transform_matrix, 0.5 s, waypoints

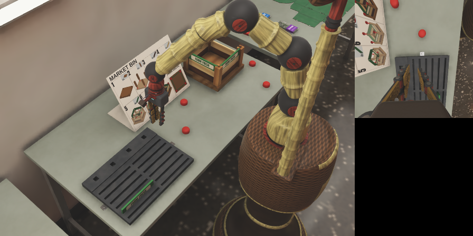R 545 177 992, 0 -1 -100, -99 16 0, 24. Base. Camera -118 1140 2306, 34 -57 -75, -86 -50 0
matrix: -0.161 -0.987 0.002 0.545 -0.987 0.161 -0.006 0.177 0.005 -0.003 -1.000 0.992; gripper: 0.024
base: 0.000 0.000 0.000

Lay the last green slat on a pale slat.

matrix: -0.162 -0.987 0.001 0.501 -0.987 0.162 0.004 0.373 -0.004 0.000 -1.000 0.974
